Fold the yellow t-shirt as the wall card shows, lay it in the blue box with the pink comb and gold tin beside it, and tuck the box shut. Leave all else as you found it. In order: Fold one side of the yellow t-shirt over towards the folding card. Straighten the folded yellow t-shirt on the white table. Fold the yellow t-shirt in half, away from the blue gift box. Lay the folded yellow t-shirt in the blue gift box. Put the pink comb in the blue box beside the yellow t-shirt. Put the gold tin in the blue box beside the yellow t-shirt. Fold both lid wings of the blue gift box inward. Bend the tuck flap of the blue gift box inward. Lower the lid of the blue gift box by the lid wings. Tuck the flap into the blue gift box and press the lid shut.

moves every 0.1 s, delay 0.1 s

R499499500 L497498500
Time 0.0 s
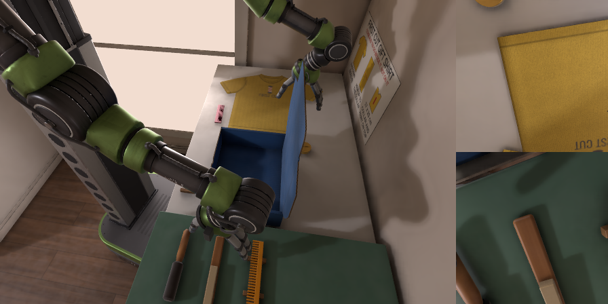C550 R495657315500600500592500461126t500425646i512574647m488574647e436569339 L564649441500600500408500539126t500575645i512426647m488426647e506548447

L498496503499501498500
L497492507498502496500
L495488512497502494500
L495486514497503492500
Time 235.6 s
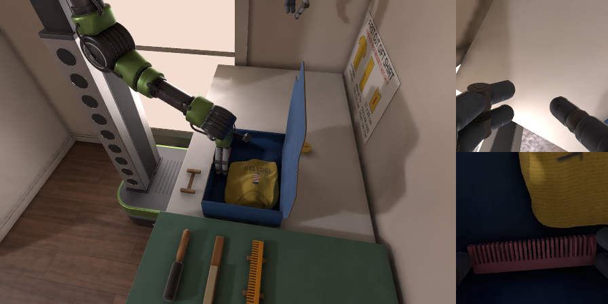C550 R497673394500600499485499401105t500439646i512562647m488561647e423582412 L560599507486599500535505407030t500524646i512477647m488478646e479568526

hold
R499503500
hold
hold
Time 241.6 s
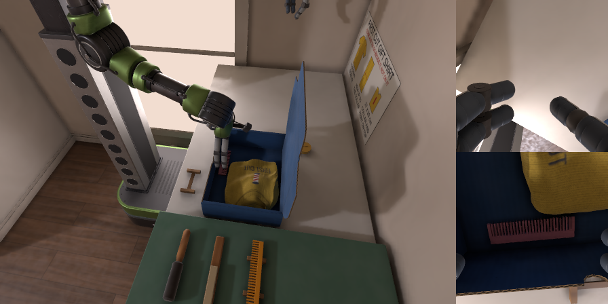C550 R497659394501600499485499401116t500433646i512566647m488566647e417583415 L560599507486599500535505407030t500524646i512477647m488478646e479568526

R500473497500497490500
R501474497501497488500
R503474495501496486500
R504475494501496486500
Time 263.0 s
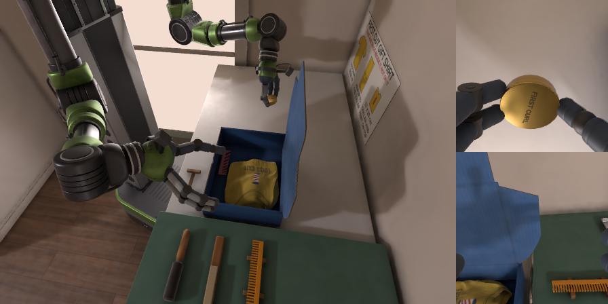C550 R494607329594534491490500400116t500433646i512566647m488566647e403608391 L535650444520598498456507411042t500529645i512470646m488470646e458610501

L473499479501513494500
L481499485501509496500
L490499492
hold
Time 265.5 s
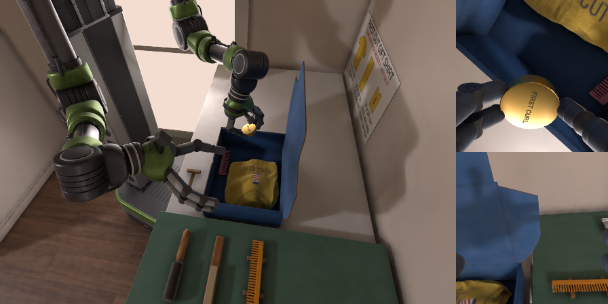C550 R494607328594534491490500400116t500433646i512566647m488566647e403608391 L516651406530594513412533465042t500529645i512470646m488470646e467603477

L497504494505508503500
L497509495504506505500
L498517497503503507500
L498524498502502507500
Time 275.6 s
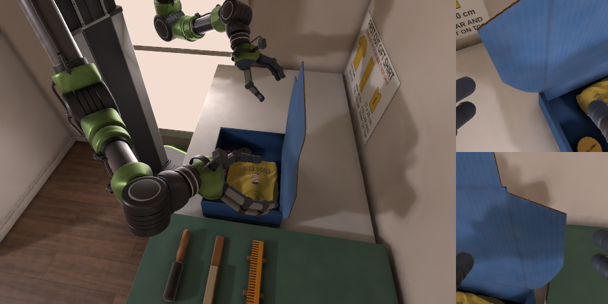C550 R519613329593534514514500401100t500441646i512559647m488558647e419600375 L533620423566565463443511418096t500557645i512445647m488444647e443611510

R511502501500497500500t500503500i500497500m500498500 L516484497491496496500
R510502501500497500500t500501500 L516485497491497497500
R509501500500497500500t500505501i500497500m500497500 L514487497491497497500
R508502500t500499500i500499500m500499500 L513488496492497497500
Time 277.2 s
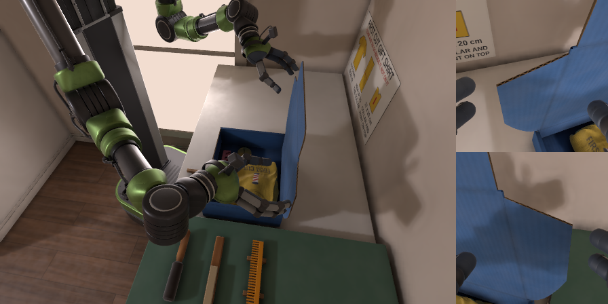C550 R525615329592534519520500402096t500443646i512556647m488556647e424596370 L542612421572554458449500414096t500557645i512445647m488444647e445611508

R505501502 L504502498
R511503503 L508506495
R515505504 L512509493
R517505505 L513510492
R517505505 L513510493
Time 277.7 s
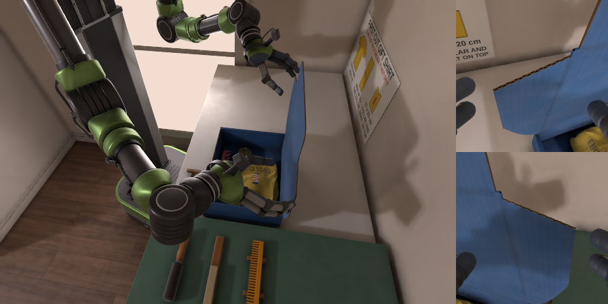C550 R528616330592534519520500402096t500443646i512556647m488556647e427594369 L545614419572554458449500414096t500557645i512445647m488444647e448611506

R516505505t500503500i500496500m500497500 L512508493t500497500i500503500m500503500
R511503504i500497500m500498500 L509506495t500496500
R507501502m500498500 L505504497m500503500
R503501501t500504500i500496500m500496500 L502502499
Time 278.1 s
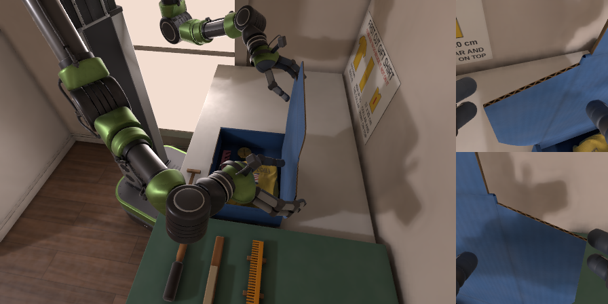C550 R533618331592534519520500402092t500445646i512554647m488554647e429593369 L549617416572555458449500414092t500555645i512446647m488446647e450611505

R502500502t500503500i500497500m500497500 L501501500t500494500i500505500m500505500
R502500502i500497500 L501501500m500505500
R502500502t500504500i500495500m500495500 L502501500t500495500i500505500m500505500
R502500502t500504500i500495500 L502501500t500496500i500505500m500505500
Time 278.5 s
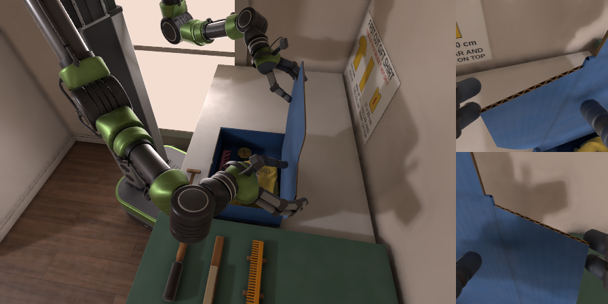C550 R535618331592534519520500402086t500448646i512551647m488552647e430592369 L550618416572554458449500414082t500549645i512450647m488450647e451611504

R502500502t500504500i500495500m500492500 L502501500t500495500i500505500m500505500
R502500502t500505500i500495500m500495500 L501501500t500495500i500505500m500505500
R502500502t500505500i500495500m500495500 L501501500t500499500i500501500m500501500
Rt500505500i500496500m500501500 Lt500495500i500503500m500503500
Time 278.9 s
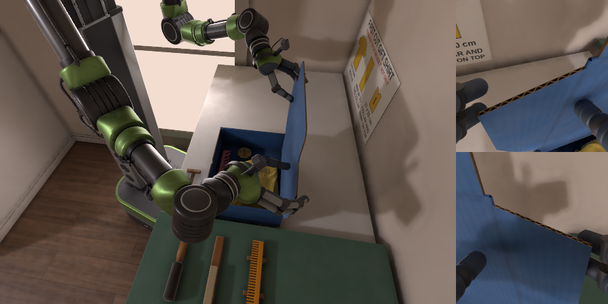C550 R535619331592534519520500402075t500453646i512545647m488545647e430592368 L551618415572554458449500414072t500545645i512456647m488455647e452611504

Rt500501500i500499500m500498500 Lt500490500i500507500m500507500
Rt500504500i500497500m500495500 Lt500485498i500511499m500511499
Rt500511498i500491499m500489499 Lt500502500i500501500m500501500
Rt500514498i500489499m500488499 Li500497500
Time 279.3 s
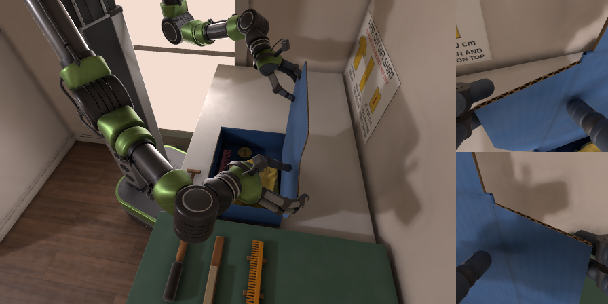C550 R536619331592534519520500402067t500458646i512541647m488543647e431592368 L551619415572554457449500414054t500534645i512464646m488462646e452611504

Rt500498500i500502500m500499500 Lt500510501m500496501
Lt500505500m500498500
Rt500491501m500505500 Lt500501500
Lt500499500
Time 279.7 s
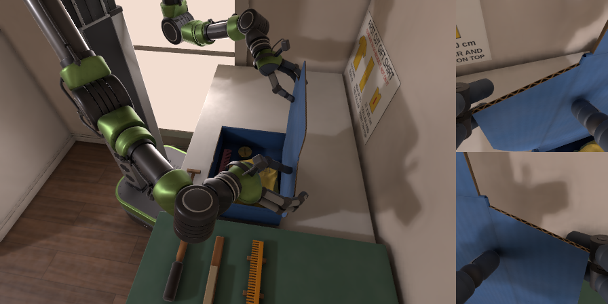C550 R536619331592534519520500402060t500461645i512538646m488539646e431592368 L551619415572554458449500414067t500543645i512460646m488459647e452611504

Rt500499500m500501500
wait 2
R497499503500504501500 L497500501500496500500
R495499505500508500500 L495500501500493500500i500499500
R493500508500510500500 L492500501500490500500
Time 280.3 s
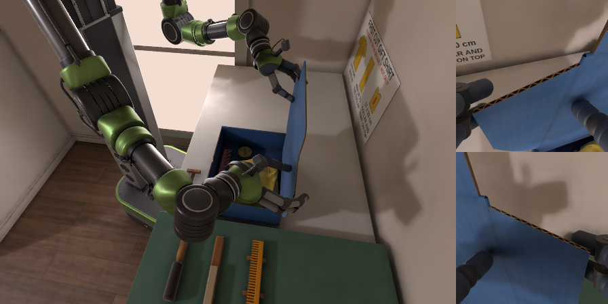C550 R536619332592534517518500402066t500458645i512541646m488541646e429594370 L551619415573555459451500413066t500543646i512459646m488459646e451611504

R492499509500511500500 L491499501499489500500
R492499509500511500500 L492499501499488500500
R493499509500512500500t500499500i500501500 L493499500499488500500t500501500
R494500509500511500500 L494500499500489500500m500501500
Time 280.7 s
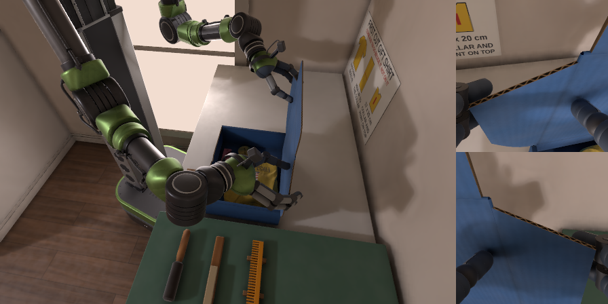C550 R534619333594535506507500400067t500458645i512541646m488544646e424599376 L548619415577555467461500408067t500542645i512459646m488457647e449611505

R495499508500511500500 L494500498500489500500
R496499508500511500500m500495500 L494500497500489500500
R496499508500511499500 L494499497500489500500m500504500
R497500508500511499500m500493500 L494499497500489500500
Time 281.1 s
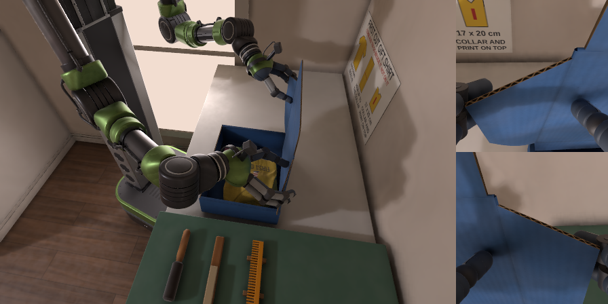C550 R532619335594535494494500400069t500457645i512542646m488546646e419603383 L547619415581555477473500404069t500542645i512459646m488455647e449611505

R497499508500510500500t500499500 L494499497500489500500t500502500i500499500m500506500
R497499508500510500500m500492500 L494499496500489500500m500507500
R497499509500510500500m500491500 L494499495500490500500m500508500
R498499509500509500500m500490500 L495499495500490500500m500509500
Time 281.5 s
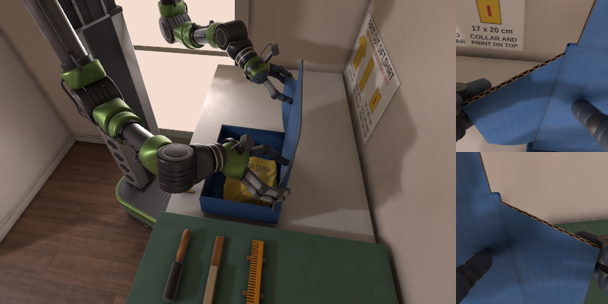C550 R531619337592535482481500402070t500457645i512542646m488546646e414606391 L545619414583555488486500401071t500543645i512458646m488453647e449611503

R498500509500509500500m500489500 L495499494499491500500t500497500i500503500m500504500
R498500509500509500500 L495499494499491500500t500492500i500506500m500506500
R498500509500509500500i500499501m500488500 L495499495500491500500t500487499i500510500m500510500
Lt500502500i500499500m500506500
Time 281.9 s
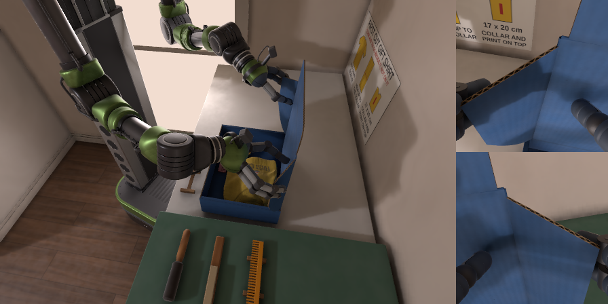C550 R530619338590535473472500404070t500457645i512543646m488545646e411608394 L544619413584554496495500400068t500541645i512459646m488452646e450611502

R500500505m500488500 L498500498m500506500
Li500495500m500505500
Ri500500499 Lm500506500
R500500503m500491499 Li500499500m500507500
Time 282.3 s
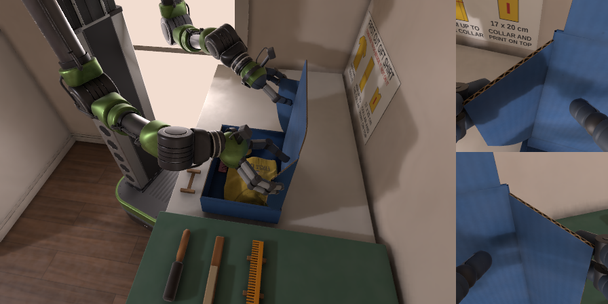C550 R530619339588535468467500406067t500457645i512542647m488541647e409608397 L543619412584554501500500400069t500542645i512458646m488454646e451610500

Lt500501500m500508500
R499500505i500501500m500493499 L498500499t500501500
R497500508500501500500 L495500496499499500500
R495500511t500499500i500502500m500496500 L493500493t500501500i500499500
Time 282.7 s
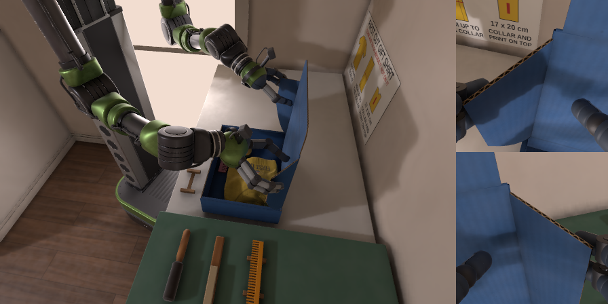C550 R530619340588534468467500406067t500457645i512542646m488540646e409608397 L543619412584554501501500400070t500543645i512457646m488454646e451610500

R494500513500502500500i500501500m500497500 L492500491500498500500t500501500m500508500
R494500513500500499500 L491500491500499500500m500509500
R494500513500499499500m500498500 L491500490500501500500
R494500513500497500500t500499500i500501500m500498500 L490499491500503500500t500501500
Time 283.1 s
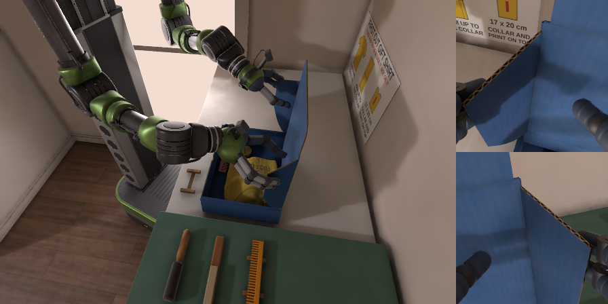C550 R528619343588534467465500406068t500456645i512543646m488540646e406609400 L540619409584554502502500400070t500544645i512457646m488457646e451610498

R494500514500496500500m500499500 L490499491500504500500
R495500513500495500500 L491499491500505500500
R496499513500495500500 L492499491499505500500m500506500
R497499512500495500500 L494499492499504500500
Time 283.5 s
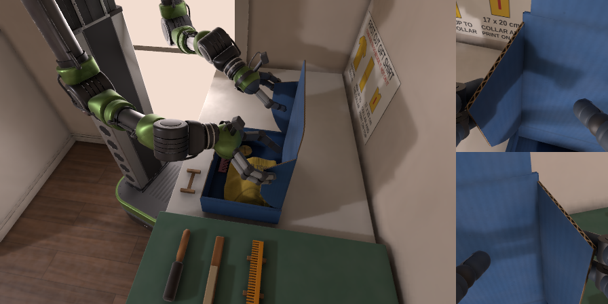C550 R526619347589534470469500405071t500455645i512543646m488544647e404610401 L538619406584554499498500400070t500544645i512457646m488457647e451610498

R498499511500496500500 L494499492500504500500
R499500511500496500500 L494499492500504500500m500505500
R499500511500496500500 L494499492500504500500
R499499510500496500500 L495499493500503500500m500504500
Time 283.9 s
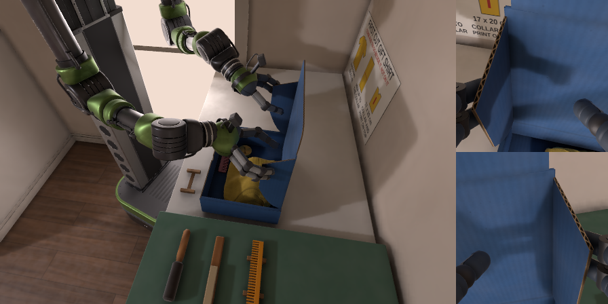C550 R525619350591534475473500404072t500455645i512544646m488545647e404610402 L536619403584554494493500400071t500544645i512457646m488457647e451610498

R499499507 L497499496
hold
hold
hold
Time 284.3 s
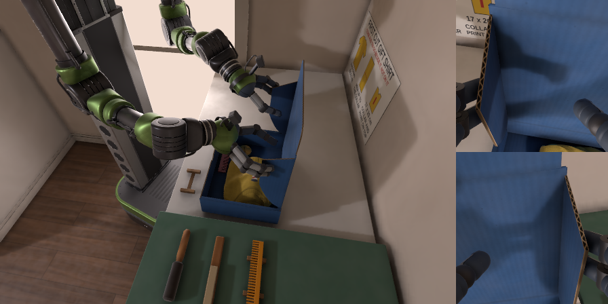C550 R525619352591534478476500403072t500455645i512545646m488544647e404610402 L535619401584554492491500400071t500544645i512455646m488457647e451610497

R500499503500499500500i500498500 L498499499500502500500
R500499506500498500500 L498499497m500504499
R499499507500497500500 L497499496500503500500m500503499
R499499508500497500500 L497499496500503500500
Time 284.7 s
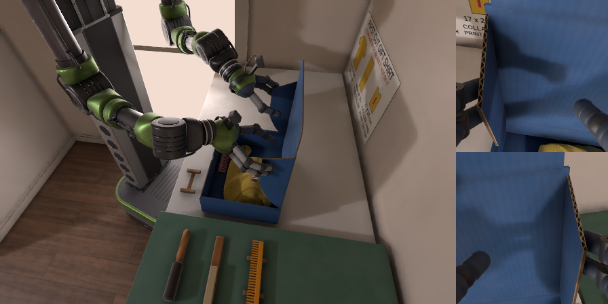C550 R525619353592534479478500403072t500455645i512545646m488544647e403610402 L535619400584554491489500401072t500544645i512455646m488457647e451610497

R499500508500497500500m500495499 L497499496500503500500i500502500m500503500
R500500509500496500500t500499500 L497499496500503500500t500501500m500503500
R500499509 L497499496500503500500
R500499508500497500500i500497501m500497500 L497499496500503500500m500502500
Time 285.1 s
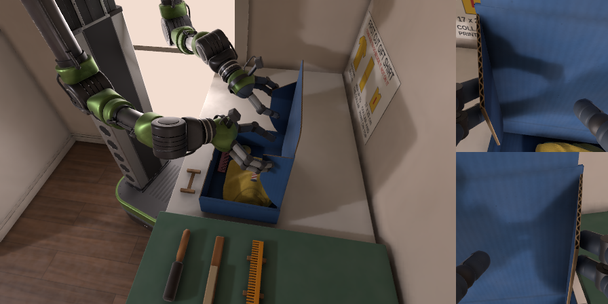C550 R525619355592534482481500402072t500455645i512546646m488543646e403610402 L534619399583554488486500401073t500545645i512454646m488457646e451610497

L497499497i500504500
R499499504500498500500i500496500m500498500 L498499498500502500500i500505500
Ri500495500 Li500506500
Ri500494500m500498500
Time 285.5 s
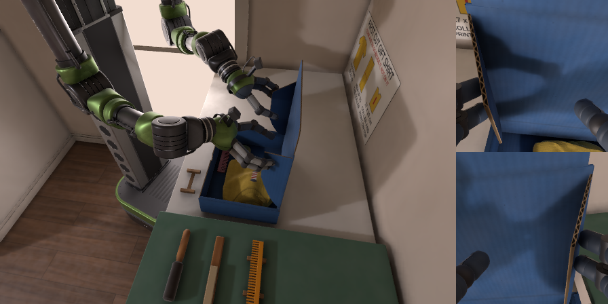C550 R525619357593534484483500401073t500455645i512546647m488543646e403610402 L533619398583554486484500401073t500545645i512453646m488457646e451610497

Rm500499501 Li500507500m500501500
Li500508500
Ri500493499
Rm500499500 Li500509500
R500500499500501500500 L500499503500499500500m500499500
